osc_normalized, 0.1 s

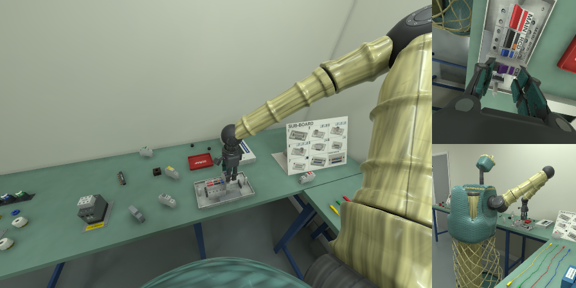R 553 -223 124, 1 -1 -100, 100 -2 1, 43. Base. Camera 132 -25 675, 75 -23 -62, -30 -96 0

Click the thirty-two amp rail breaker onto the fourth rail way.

[0.002, -0.001, -0.085, 0.000, 0.000, 0.000, 0.40, 0.000, 0.000, 0.000]
